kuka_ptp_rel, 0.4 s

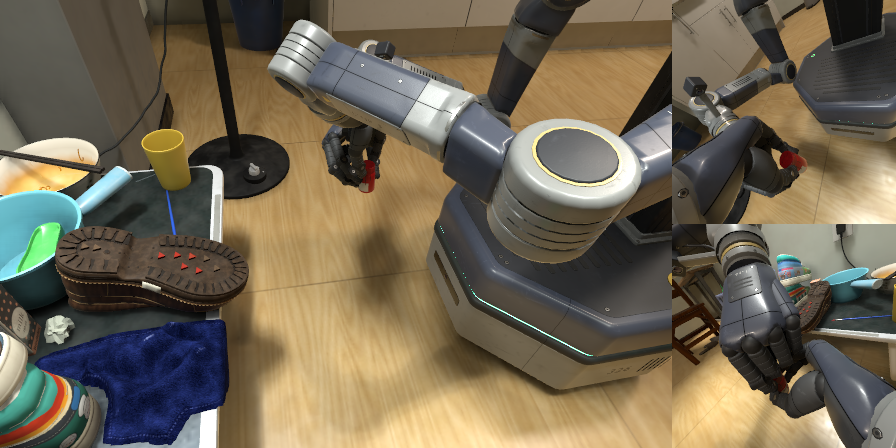R joints 21 14 -14 99 63 -85 5, 446 -50 363, -27 79 -54, 95 33 1, 20, tips 18 28 125, 25 63 125, 6 61 125, -10 43 56, -22 42 51. L joints 6 82 -83 57 118 -92 -84, 443 -44 391, -6 3 -100, 73 69 -2, 10, tips 17 -29 124, 15 -65 125, 7 -44 63, -10 -42 56, -22 -42 51. Torso joints 10. Camera 603 472 794, -15 -68 -71, -98 18 3

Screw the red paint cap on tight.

R: GRIP(5.1)
R: SET_index({index_x -0.2, index_y 1.2, index_z 0.8})
R: SET_middle({middle_x 0.6, middle_y 1.1, middle_z 0.2})
L: PTP_REL {A1 0.03, A2 -0.03, A3 0.01, A4 0.15, A5 -0.03, A6 0.06, A7 0.10}
L: GRIP(0.0)
L: SET_thumb({thumb_x -0.1, thumb_y 14.9, thumb_z 5.8})
L: SET_index({index_x -2.5, index_y -14.8, index_z 5.9})
